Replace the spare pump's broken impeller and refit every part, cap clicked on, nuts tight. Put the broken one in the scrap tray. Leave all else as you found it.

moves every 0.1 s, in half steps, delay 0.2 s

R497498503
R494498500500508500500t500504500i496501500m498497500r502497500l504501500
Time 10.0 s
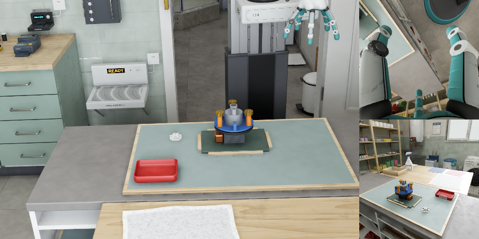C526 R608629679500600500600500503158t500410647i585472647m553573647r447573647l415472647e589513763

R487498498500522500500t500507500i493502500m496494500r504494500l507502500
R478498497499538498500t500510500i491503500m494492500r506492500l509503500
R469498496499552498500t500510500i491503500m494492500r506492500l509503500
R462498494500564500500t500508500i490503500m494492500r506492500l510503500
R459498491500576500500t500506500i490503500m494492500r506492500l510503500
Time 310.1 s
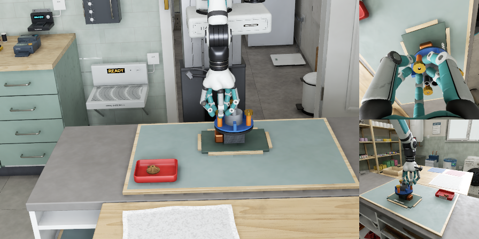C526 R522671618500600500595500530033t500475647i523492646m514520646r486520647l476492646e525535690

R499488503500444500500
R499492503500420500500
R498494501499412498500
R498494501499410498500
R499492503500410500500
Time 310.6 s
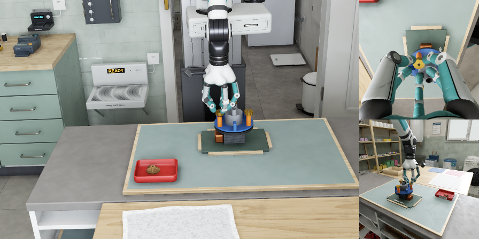C526 R522667619500600500579500561032t500476646i523492646m514520646r486520646l476492646e525533692

R499494503498430501500
R499496503500464500500
R497498503500490500500
hold
hold
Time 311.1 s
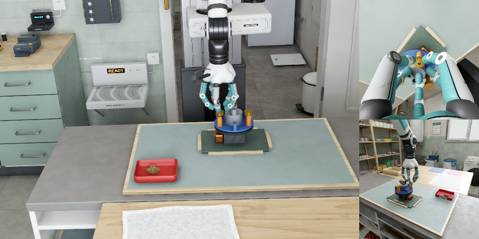C526 R522666619500600500526500596032t500476646i523492646m514520646r486520646l476492646e525533693

Rt500502500i497501500m499498500r502498500l502501500
Rt500506500i496501500m497495500r503496500l505502500
Rt500509500i496502500m498496500l508503500
Rt500504500i495502500m497496500r503496500l504501500
Rt500504500i495502500m497496500r503496500l504501500
Ri495501500r503496500l503501500
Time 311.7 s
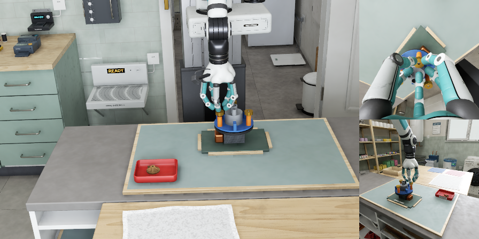C526 R522666619500600500526500597024t500481646i520493647m512517646r488517647l480494646e525533693

Rt500508496i489503494m494491494r507491494l511504494
Rt500500501i499500500m499499500r501499500l501500500
R498502501t500501500i497501499m498498499r502497499l502501499
R498508501t500502499i495502498m497496498r503496498l504501498
R499514503t500499500i501500501m501501501r499501501l498499501
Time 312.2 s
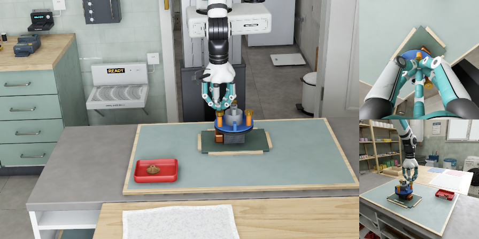C526 R522666619500600500526500597008t500488645i511496644m507510644r493510644l488496644e525533693

R499516503t500498501i503499502l498499502
R499512503500524500500r498503502
R499510503500566500500
R499510503500596500500i504499502m501502502r497502502
R499510503500608500500r497503502l498499502
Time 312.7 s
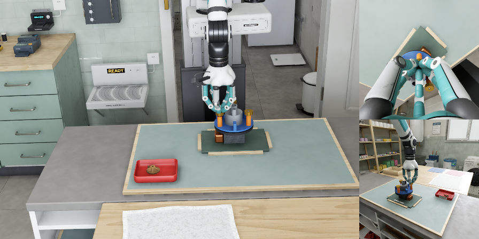C526 R522668619500600500532500595011t500486646i512496645m508511645r493510645l487496645e525534691

R499510503500610500500i504498502r496503502
R499510503500610500500i505498502m501503502l497499502
R499510503500610500500r496503502
R499510503500610500500m501504502l496499502
R499510503500610500500i505498503m501504503r496503503
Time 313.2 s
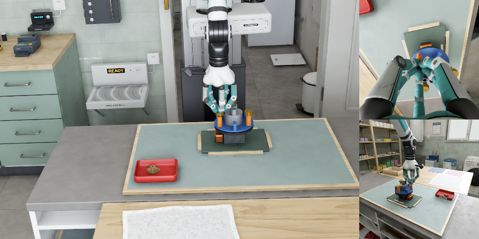C526 R522668618500600500595500530012t500485646i512496646m509510646r493511646l488496646e525534691

R499510503500610500500m501505503r496504503l495498503
R499510503500610500500
R499510503500610500500i506499503m501506503r496504503l495499503
R499510503500608500500m501507503r496505503l494499503
R499510503500608500500
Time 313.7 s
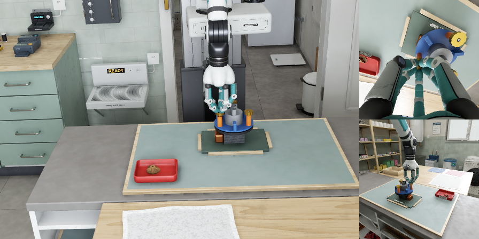C526 R522668618500600500577500436011t500485646i513495646m509510646r492511646l488496646e525534691

R499510503500610500500m501507503r495505503
R499510503499610498500i507499503m501508503l493498503
R499510503499610498500i507500503
R499510503502610499500r496505503
R499510503502610499500l493498503
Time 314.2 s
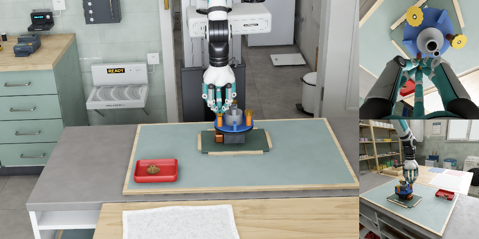C526 R522668619500600499489499401013t500485646i513495646m508511646r491511646l487496646e525534691

R499512503500610500500i504500502m503506503r497505503
R498510505500610500500i497500499m500498499
R498510505499610498500i495500498m499495498
R499510504499610498500m499495498r497505503
R499510504500608500500l496497503
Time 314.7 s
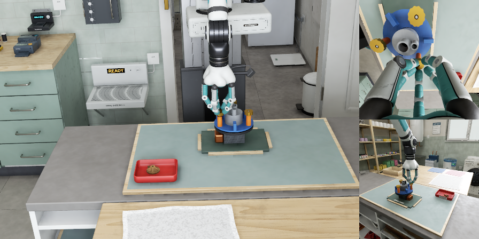C526 R522668618499600500415499447017t500485646i519495649m510517649r491512647l485496647e525534691

R499512504500608500500
R499512504499610498500
R499512504499610498500l497495502
R499512504500610500500
R501512504500610500500
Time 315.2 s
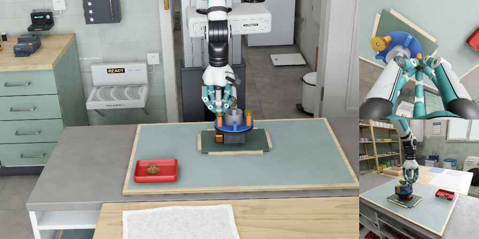C526 R521668618500600500414500551014t500485646i515495647m509512647r491513647l485497647e525534691

R501508502500600500500r496504502l497494502
R501500502498562501500
R499494503498512501500
R499494504500456500500l500500501
R499494503500414500500r501498499l503503498
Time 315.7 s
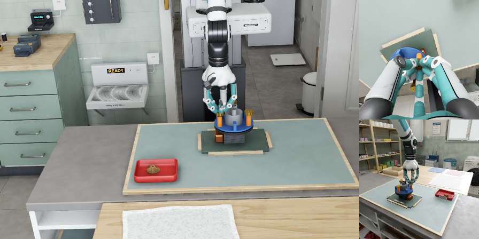C526 R521668618500600500481500598015t500485646i515495647m509513647r492514647l484493648e525534691

R499496503498396501500r503497498
R499498503498392501500r503496498l502502498
R499498503500392500500r502498499
R498498501500392500500
R498498501500392500500l500501500
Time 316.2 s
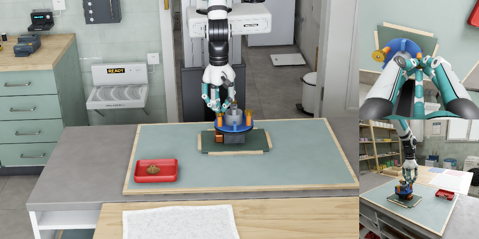C526 R522668619500600500422500562015t500485646i515495647m509512647r490513647l485494647e525533692

R499498503500392500500
R499498503500392500500
R499498503500392500500
R498498501500392500500
R498498501500392500500
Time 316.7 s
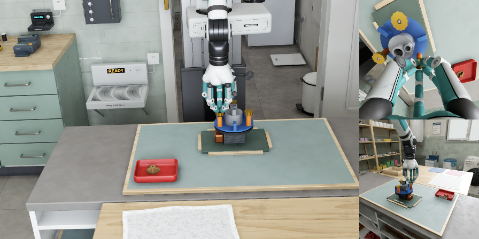C526 R522667619500600500405500469014t500485646i515495647m509512647r491512647l485496646e525533692

R499500503500392500500
R499500503500392500500
R499498503500392500500
R499498503500392500500
R499498503500392500500
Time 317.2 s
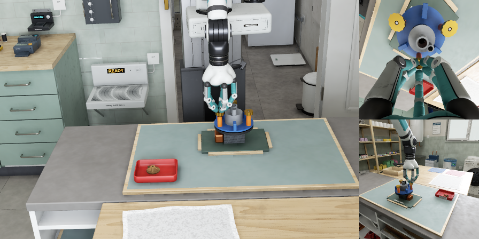C526 R522668619500600500475500403014t500485646i515495647m509512647r491512647l485496646e525533692

R498498501500392500500
R498498501500392500500
R499500503500392500500
R499500503500392500500
R499498503500392500500
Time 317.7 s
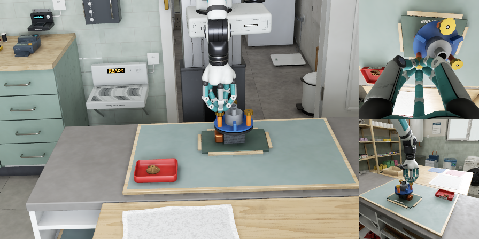C526 R522667618500600500567500426014t500485646i515495647m509512647r491512647l485496646e525534692

R499498503500392500500
R499498503498390501500
R499498503498390501500
R499498503500392500500
R498498501500392500500
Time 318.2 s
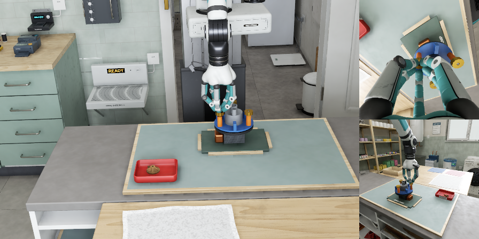C526 R522668619500600500599500517014t500485646i515495647m509512647r491512647l485496646e525534692

R498498501500392500500
R499498503500394500500
R499498503500424500500
R499498503500466500500
hold
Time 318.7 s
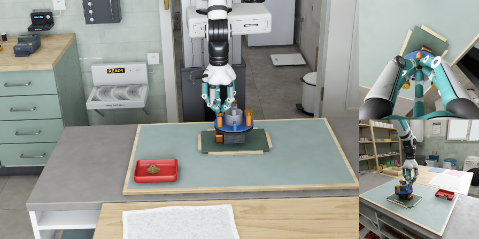C526 R522667619500600500540500592014t500485646i515495647m509512647r491512647l485496646e525534692

hold
R497510503
R497518503500508500500
R499514503500544500500
R499512503500584500500
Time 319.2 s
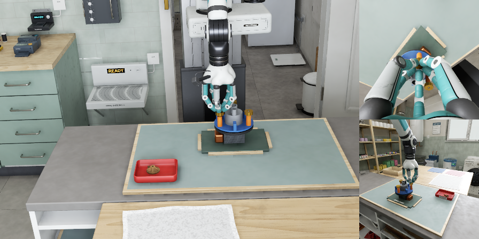C526 R522668619500600500526500597014t500485646i515495647m509512647r491512647l485496646e525534691

R499510503500606500500
R497510503500610500500i500501499
R497510503500610500500r498501502
R497510503500610500500
R497510503500610500500i499502500
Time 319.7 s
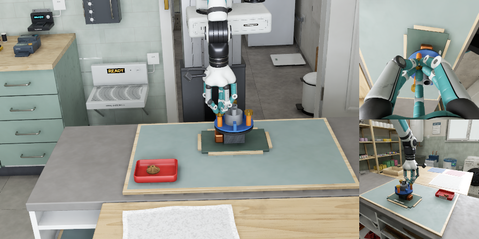C526 R522669619500600500582500557013t500485646i515494647m509512647r492512645l485496646e525534691

R497510503501610502500r497502503
R497510503501610502500m498501499
R497510503500610500500
R498510505502610499500i498502499r496503503
R498510505502610499500
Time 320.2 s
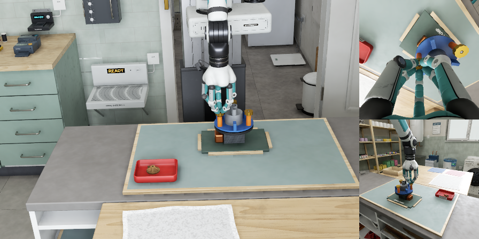C526 R522669618500600499593500462013t500485646i515495647m509512647r493511646l485496646e525534691

R498510505502610499500m500500501
R498510505502610499500i498503499
R498510505502610499500r495505504
R498510505502610499500i497503499
R499510504502610499500l501500500
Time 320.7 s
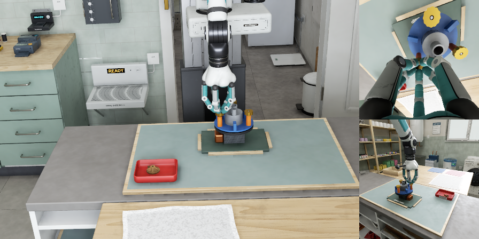C526 R522669618500600499519499402013t500485646i515494647m508513647r492510646l485496646e525534691

R499510504502610499500r495506504
R499510504502610499500i498504498r495506504
R500510506500610500500r495507504
R500510506500610500500l502500499
R499510504501610497500l503500499
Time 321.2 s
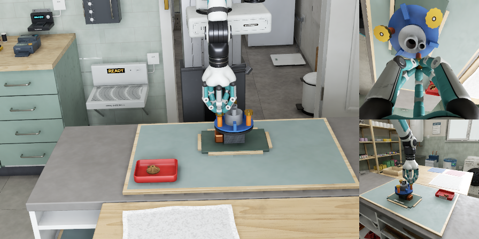C526 R521669618500600500428500431013t500485646i514496647m508513647r492510646l484495647e525534691

R499510504501610497500i497501499r495507504
R499510504499610498500l503499499
R499510504499610498500i497500499r495507505l504499499
R499510504499610498500
R499510504500610500500i498499499r495507505
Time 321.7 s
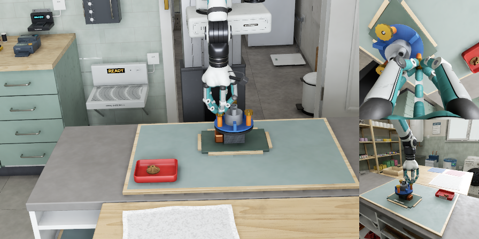C526 R521669618500600500403500523014t500485646i514498647m508513647r491511646l484496647e525534691

R499510504500610500500
R501510502500610500500i497498499r494508505
R499506503500582500500l504500498
R499498503498538501500
R499494503497484499500r493507504
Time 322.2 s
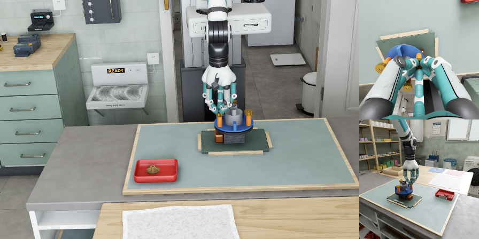C526 R522669619500600500466499594013t500485646i515497647m508513647r492512646l485495647e525535691

R499496504499432498500i501500500l502500498
R499496504500402500500r501498498l499500500
R499498503500394500500r504495496l498500501
R499498503500392500500r504495496l498500501
R498498501500392500500i501500500r503497498
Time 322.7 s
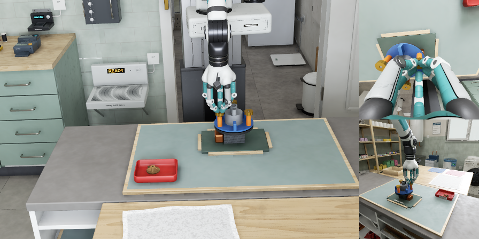C526 R522668619500600500444500583019t500485646i513495646m508513647r487518650l488495645e525534692

R499498503500392500500
R499498503499392498500r501499500
R499498503499392498500
R496498501500392500500
R498500501500392500500
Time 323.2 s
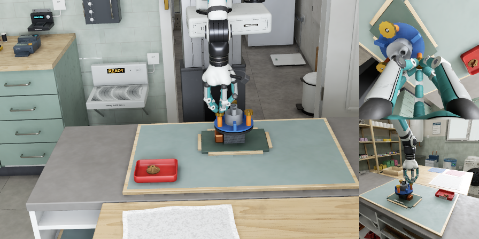C526 R522668619500600500400500498014t500485646i514495646m508513647r491513646l486495646e525534692

R499500503500392500500
R499498503500392500500
R499498503500392500500
R498498501500392500500
R499498503500392500500
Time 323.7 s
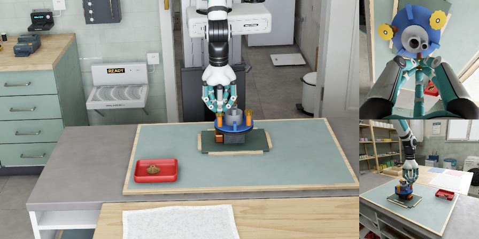C526 R522668619500600500447500415014t500485646i514495646m508513647r491512647l486495646e525534692

R499498503499392498500
R499498503500392500500
R498498501500392500500
R498498501500392500500
R499500503500392500500
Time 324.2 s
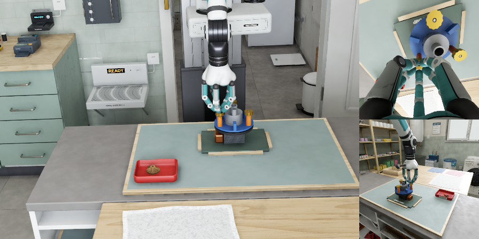C526 R522668619500600500542500409014t500485646i514495646m508513647r491512647l486495646e525534692

R499500503500392500500
R499498503500392500500
R499498503500392500500
R499498503500392500500
R499498503500392500500
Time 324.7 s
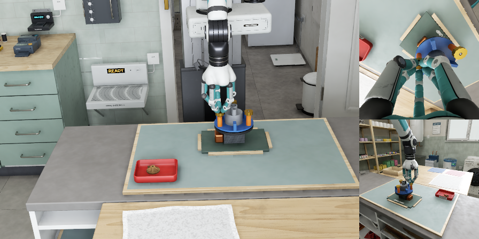C526 R522668619500600500599500486014t500485646i514495646m508513647r491512647l486495646e525534692

R498498501500392500500
R499498503500392500500
R499498503499392498500
R499498503499406498500
R498498501500446500500
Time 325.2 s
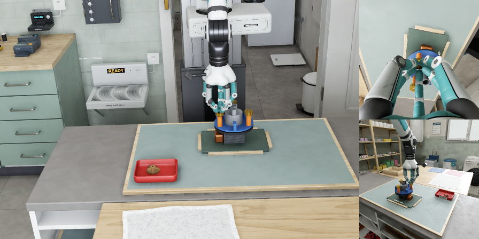C526 R522668619500600500565500576014t500485646i514495646m508513647r491512647l486495646e525534692

hold
R499500503500498500500
hold
hold
R499506503
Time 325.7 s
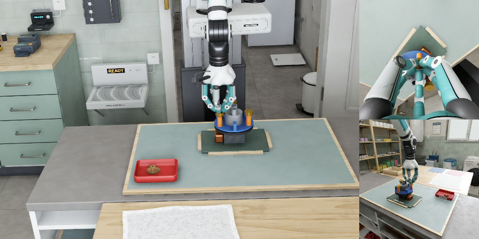C526 R522668619500600500527500596014t500485646i514495646m508513647r491512647l486495646e525534692

R499514503498508501500
R499512503498544501500
R499510503500584500500m500499499l499499501
R499510503501604497500i500500501m500499499
R499510503501610497500
